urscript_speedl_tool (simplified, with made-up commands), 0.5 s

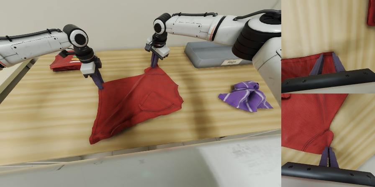R 85 406 521, -2 97 22, -64 -19 74, 5. L -227 414 361, 0 100 0, -19 0 98, 36. Base. Head -7 54. Camera 429, 0 81 58, 100 0 0

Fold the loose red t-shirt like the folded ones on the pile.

right: speedl(in_tool([0.000, 0.000, 0.000, 0.00, 0.00, 0.00]), a=5)
right: rq_move(243)
left: speedl(in_tool([0.000, -0.001, 0.003, 0.00, 0.00, 0.00]), a=5)
left: rq_move(205)
set_base([0.000, 0.000, 0.000])
set_head([0.00, 0.00])
